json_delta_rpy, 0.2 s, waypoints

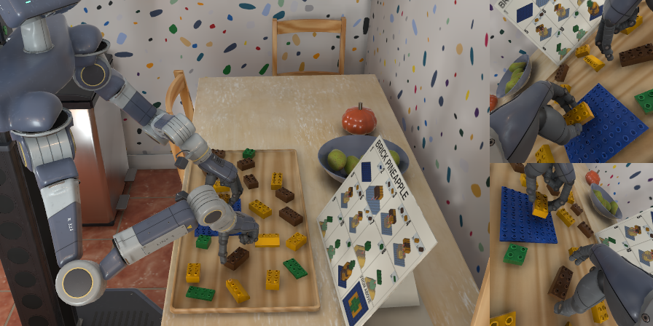R 480 -180 791, 0 0 -100, 61 79 0, 83, tips 15 -2 124, 24 96 126, 6 96 125, -10 40 66, -22 39 60. L 444 7 801, -1 0 -100, -99 15 0, 25, tips 15 -25 124, 24 -66 125, 6 -65 125, -10 -40 61, -21 -40 55. Base. Camera 512 -1270 1734, 0 84 -54, 100 -1 -2

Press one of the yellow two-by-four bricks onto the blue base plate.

{"right": {"position": {"x": 0.1, "y": -0.4, "z": -0.1}, "thumb": {"thumb_x": -0.3, "thumb_y": 0.0, "thumb_z": 0.1}, "index": {"index_x": -0.3, "index_y": -0.1, "index_z": -0.1}, "middle": {"middle_x": 0.0, "middle_y": 0.2, "middle_z": 0.0}, "ring": {"ring_x": -0.3, "ring_y": 0.1, "ring_z": 0.3}, "little": {"little_x": 0.1, "little_y": 0.0, "little_z": 0.1}}, "left": {"position": {"x": 0.2, "y": -4.9, "z": -9.7}, "rotation": {"roll": 0.2, "pitch": -0.2, "yaw": 7.5}, "grip": 0.11, "thumb": {"thumb_x": 4.6, "thumb_y": -39.2, "thumb_z": -16.9}, "index": {"index_x": -3.0, "index_y": 19.0, "index_z": -7.0}, "middle": {"middle_x": -0.7, "middle_y": 20.0, "middle_z": -9.0}, "ring": {"ring_x": 0.0, "ring_y": -0.5, "ring_z": -2.7}, "little": {"little_x": 0.1, "little_y": -0.5, "little_z": -1.7}}}
